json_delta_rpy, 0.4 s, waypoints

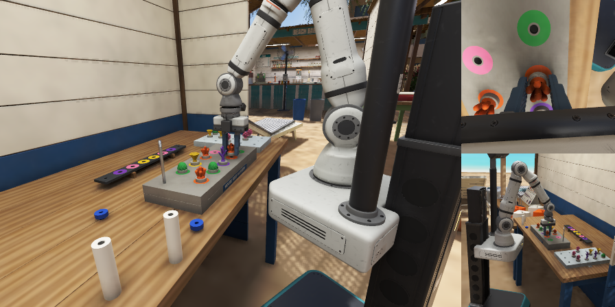R 358 176 73, 0 0 -100, -87 -50 0, 30. Base. Camera -263 633 314, 77 -56 -31, -59 -80 -2

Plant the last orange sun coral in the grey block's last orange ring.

{"arm": {"position": {"x": 0.0, "y": 0.0, "z": -11.1}, "rotation": {"roll": 0.1, "pitch": -0.2, "yaw": 0.0}, "grip": 0.24}, "base": {"forward": -0.2, "left": 0.0, "turn_left": 0.0}}
